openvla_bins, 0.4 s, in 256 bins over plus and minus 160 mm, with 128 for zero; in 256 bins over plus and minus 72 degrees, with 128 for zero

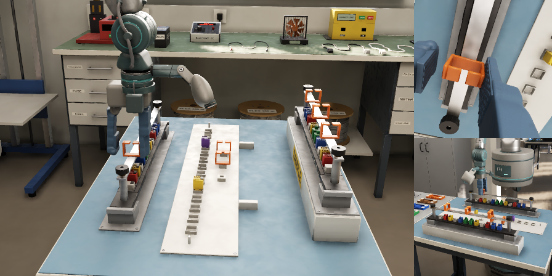R -140 26 996, 0 93 38, 100 3 -5, 49. Base. Camera 504, 1 -93 -38

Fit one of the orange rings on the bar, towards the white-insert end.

130 118 124 128 128 128 138 128 128 128
